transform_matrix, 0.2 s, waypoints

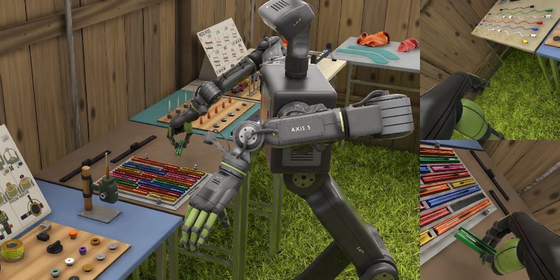R 346 -397 868, 0 -3 -100, 99 -11 1, 14, tips 15 32 124, 23 61 125, 6 61 125, -10 42 57, -21 41 52. L 289 528 1059, 1 0 -100, -76 -65 0, 96, tips 15 12 123, 21 -106 124, 4 -106 125, -13 -107 122, -28 -104 102. Base. Camera 340 1672 1753, -4 -92 -39, -100 4 1
right matrix: 0.108 0.994 0.003 0.346 0.994 -0.108 -0.032 -0.397 -0.032 0.006 -0.999 0.868; gripper: 0.014; thumb: 0.015 0.032 0.124; index: 0.023 0.061 0.125; middle: 0.006 0.061 0.125; ring: -0.010 0.042 0.057; little: -0.021 0.041 0.052
left matrix: 0.652 -0.759 0.006 0.289 -0.759 -0.652 0.000 0.528 0.004 -0.004 -1.000 1.059; gripper: 0.096; thumb: 0.015 0.012 0.123; index: 0.021 -0.106 0.124; middle: 0.004 -0.106 0.125; ring: -0.013 -0.107 0.122; little: -0.028 -0.104 0.102
base: 0.000 0.000 0.000

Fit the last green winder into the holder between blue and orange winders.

right matrix: -0.049 0.999 0.013 0.366 0.998 0.049 -0.043 -0.388 -0.043 0.011 -0.999 0.868; gripper: 0.001; thumb: 0.016 0.044 0.121; index: 0.023 0.056 0.124; middle: 0.006 0.055 0.123; little: -0.021 0.042 0.051
left matrix: 0.652 -0.759 0.005 0.289 -0.759 -0.652 -0.001 0.528 0.004 -0.003 -1.000 1.059
